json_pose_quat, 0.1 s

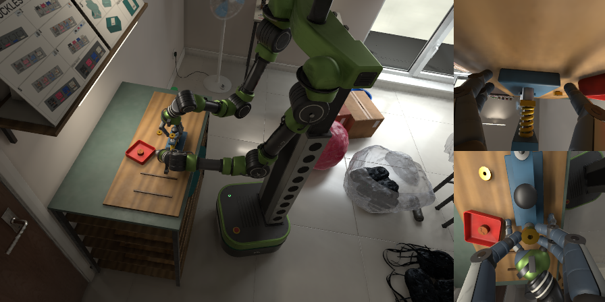R 542 -43 1038, -1 0 -100, -96 29 1, 21, tips 0 -20 145, 12 17 147, -12 19 147. L 547 -27 914, -21 -68 -70, 96 -29 0, 116, tips 0 67 145, 12 -66 146, -12 -66 147. Base. Camera 558 919 2082, -19 -62 -76, -98 17 11
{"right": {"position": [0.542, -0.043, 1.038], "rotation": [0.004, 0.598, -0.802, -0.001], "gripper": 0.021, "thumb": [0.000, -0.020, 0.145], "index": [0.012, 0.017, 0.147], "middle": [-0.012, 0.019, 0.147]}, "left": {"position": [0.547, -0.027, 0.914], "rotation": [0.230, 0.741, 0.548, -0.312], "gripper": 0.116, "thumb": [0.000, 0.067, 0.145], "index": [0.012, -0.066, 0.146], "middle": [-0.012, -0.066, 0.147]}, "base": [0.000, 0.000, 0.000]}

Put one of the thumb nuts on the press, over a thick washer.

{"right": {"position": [0.543, -0.042, 1.034], "gripper": 0.006, "thumb": [0.000, -0.012, 0.143], "index": [0.012, 0.010, 0.145], "middle": [-0.012, 0.011, 0.145]}, "left": {"position": [0.547, -0.027, 0.915]}}
